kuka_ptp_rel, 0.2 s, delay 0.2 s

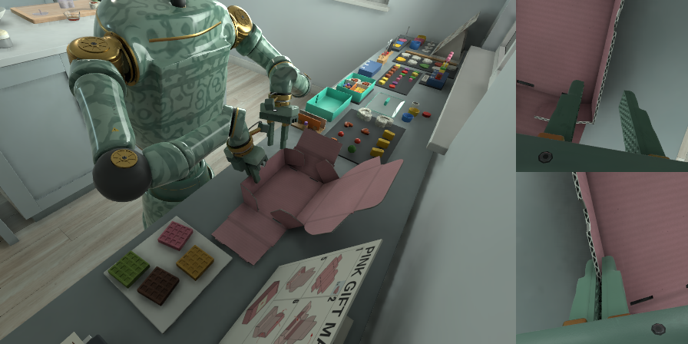R joints 88 33 -96 126 82 -87 32, 420 -45 826, 25 25 -94, 97 -1 25, 3. L joints 59 31 -54 133 104 -132 36, 409 79 880, 22 -25 -94, -97 1 -23, 36. Torso joints 241. Base. Camera 732 -547 1389, -38 63 -67, 81 58 8

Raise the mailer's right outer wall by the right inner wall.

R: GRIP(1.0)
L: PTP_REL {A1 -0.86, A2 -0.31, A3 0.00, A4 -0.36, A5 -1.18, A6 0.24, A7 -0.75}
